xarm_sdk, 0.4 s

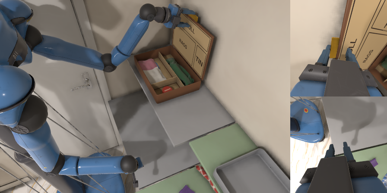R 355 -236 122, 17 27 -95, 98 0 18, 31. L 805 116 704, 94 0 -34, -34 0 -94, 52. Base. Camera 303 -669 1196, 20 63 -75, 93 -36 -5
right.set_servo_cartesian([354.6, -235.6, 121.9, 169.4, -15.5, 92.9])
right.set_gripper_position(278)
left.set_servo_cartesian([804.9, 116.1, 704.4, -110.0, -0.1, -90.1])
left.set_gripper_position(471)
base.move(0.0, 0.0, 0.0)

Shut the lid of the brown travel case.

right.set_servo_cartesian([355.1, -235.8, 121.5, 169.4, -15.6, 92.9])
left.set_servo_cartesian([786.1, 115.1, 700.0, -112.9, -0.1, -90.5])
left.set_gripper_position(460)
base.move(-0.1, -0.1, 0.0)
